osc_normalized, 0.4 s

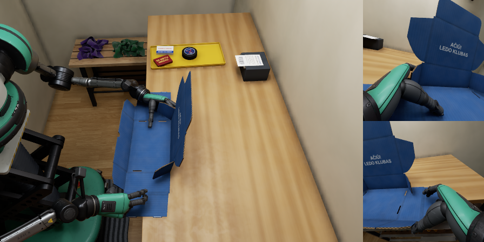R 484 -226 901, 22 66 -72, 96 -28 4, 92, tips 15 -7 125, 23 100 126, 6 101 125, -10 40 66, -21 39 60. L 609 81 879, 26 -83 -49, -94 -12 -31, 96, tips 32 16 121, 23 -107 124, 6 -106 125, -10 -40 66, -22 -39 60. Base. Camera 635 -650 1775, 3 63 -78, 100 -5 0

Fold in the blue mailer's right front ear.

[0.327, 0.101, 0.019, 0.006, 0.063, -0.062, -1.00, 0.001, -0.007, 0.001, 0.000, 0.014, 0.000, 0.000, 0.007, 0.005, 0.000, 0.000, 0.000, 0.000, 0.000, 0.000, 0.000, 0.000, 0.000, 0.000, 0.000, 0.000, -1.00, -0.012, -0.006, -0.001, 0.001, -0.007, -0.002, 0.000, 0.000, 0.000, 0.000, 0.006, 0.003, -0.003, 0.013, -0.004, 0.000, 0.000, 0.000]
